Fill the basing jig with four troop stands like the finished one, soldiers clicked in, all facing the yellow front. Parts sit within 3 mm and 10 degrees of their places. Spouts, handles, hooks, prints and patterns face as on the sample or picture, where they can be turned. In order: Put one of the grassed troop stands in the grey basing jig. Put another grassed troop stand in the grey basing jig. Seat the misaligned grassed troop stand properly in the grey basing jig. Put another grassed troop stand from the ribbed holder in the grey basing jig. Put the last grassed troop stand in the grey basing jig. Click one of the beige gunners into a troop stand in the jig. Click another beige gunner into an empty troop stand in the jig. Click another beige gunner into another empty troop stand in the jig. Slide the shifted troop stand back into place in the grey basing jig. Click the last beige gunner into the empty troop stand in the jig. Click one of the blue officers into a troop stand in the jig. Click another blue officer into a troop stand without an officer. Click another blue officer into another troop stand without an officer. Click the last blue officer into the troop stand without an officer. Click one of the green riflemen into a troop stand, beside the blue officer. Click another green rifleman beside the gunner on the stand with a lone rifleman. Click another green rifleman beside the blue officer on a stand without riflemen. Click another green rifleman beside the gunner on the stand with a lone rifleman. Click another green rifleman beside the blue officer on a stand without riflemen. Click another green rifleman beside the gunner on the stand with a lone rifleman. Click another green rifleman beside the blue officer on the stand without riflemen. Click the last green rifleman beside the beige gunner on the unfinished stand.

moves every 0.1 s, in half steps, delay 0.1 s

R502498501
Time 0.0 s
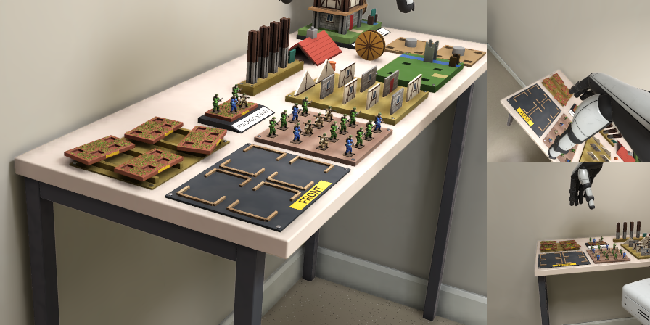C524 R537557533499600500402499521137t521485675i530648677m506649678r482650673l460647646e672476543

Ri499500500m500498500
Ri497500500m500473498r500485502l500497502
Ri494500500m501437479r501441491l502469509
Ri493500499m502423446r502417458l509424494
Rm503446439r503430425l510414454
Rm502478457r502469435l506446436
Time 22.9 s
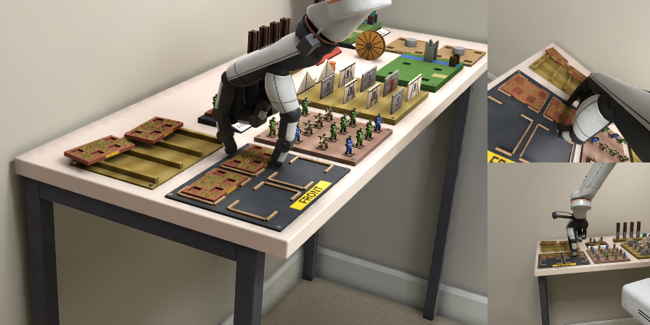C524 R508619541500600500412500548037t522527677i521607678m508562604r486556591l469557582e615486537

R497474501m500500501
R482468501r500501502l500499502
R459470499500502500500
R435482499501506498500
R416492497500508500500
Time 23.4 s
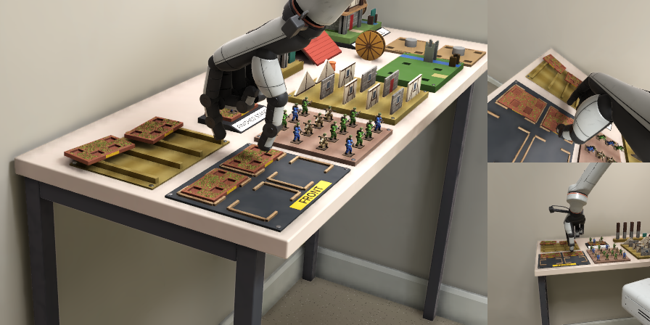C524 R496613540501600500414501551036t521527677i521607678m509562605r486557593l469556584e612487537

R403498495500508500500
R398498497499508502500
R398498497501508503500
R402498497501508503500l501500500
R402498497501508503500
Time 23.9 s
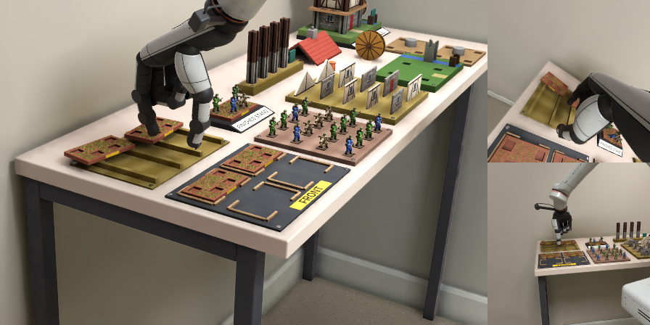C524 R468613539502600499418502557036t521527677i521607678m509562605r486557593l470556584e593503534

R400498498500506504500
R411498497500506504500
R430498499500506504500
R453496501
R479498502501502503500
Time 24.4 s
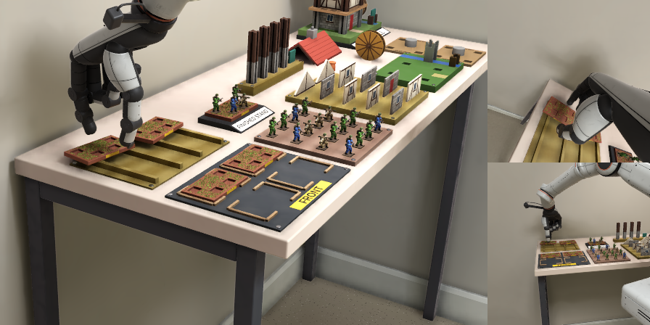C524 R450613538501600499421502561036t521527677i521607678m509562605r486557593l470556584e578523533

R495496502
hold
R502498501501500503500
hold
hold
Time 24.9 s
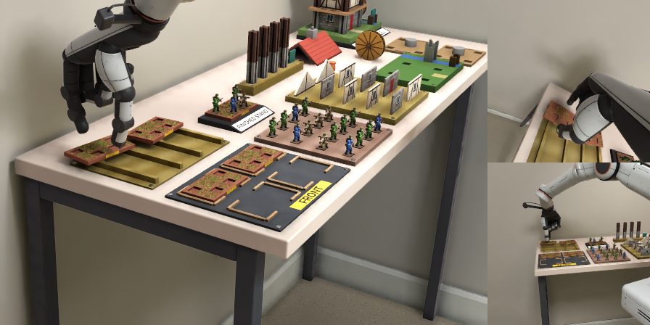C524 R449613538500600500421500561036t521527677i521607678m509562605r486557593l470556584e578524533

R501506503
R501520503
R503528503
R504522502t500501500
R502510501t500505500i500495500
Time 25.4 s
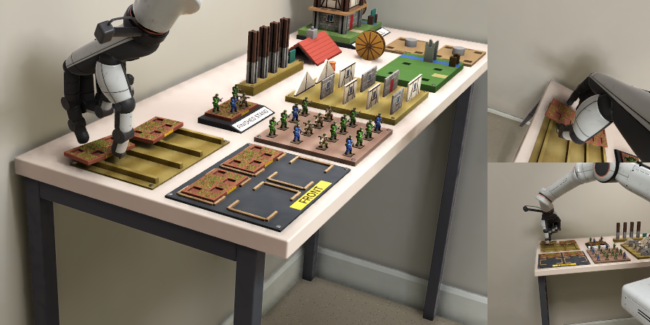C524 R449618539500600500421500561036t521527677i521606678m509562605r486557593l470556584e577526533

R502504501
Rt500505500i500495500
Rt500501500i500499500
Rt500504499i500495499m500500499r500501499l500500499
Rt501507499i501492499m500500495r500500496l500500496
Rl501500496
R504490502t501507499i501492499m500500495r500500496l501501496
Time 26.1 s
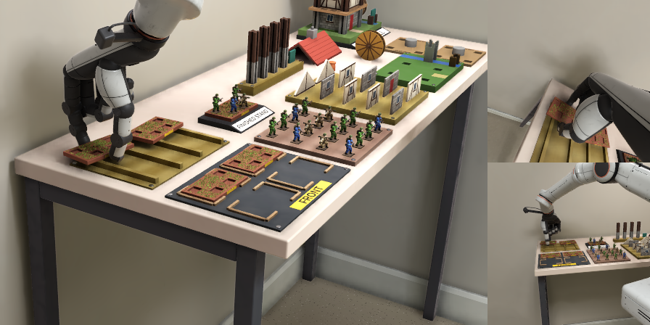C524 R448619539500600500421500561030t521531677i522603678m509562602r486557591l470556582e577526533

R504476500m500500496r500500496l501501496
R516468494500498500500m500500496r500500496
R533472485500496500500m500500496r499501496l500501497
R556484473500496500500m500500496r499501496l500501497
R577492463500496500500m500500496r499501496l500501497
